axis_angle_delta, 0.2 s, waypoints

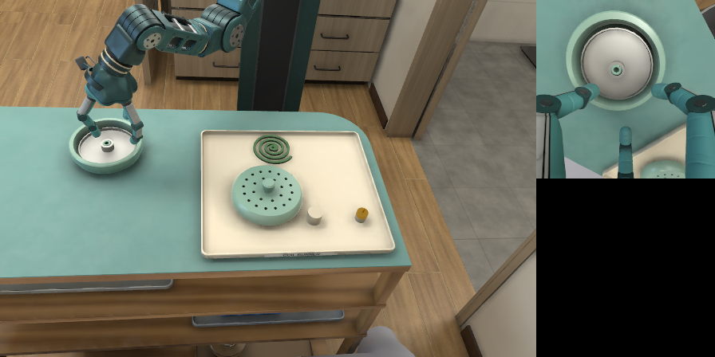R 551 -305 909, 0 0 -100, -46 89 0, 77, tips 0 -47 152, 40 23 153, -40 23 153. Base. Camera 1270 21 1609, -67 1 -74, -10 99 10

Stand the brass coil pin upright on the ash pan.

position: 0.9 5.6 0.1; rotation: 0.09 0.03 1.00 5.5; gripper: 7.7; thumb: 0.0 0.0 0.0; index: 0.0 0.0 0.0; middle: 0.0 0.1 0.0
base: 0.0 0.0 0.0
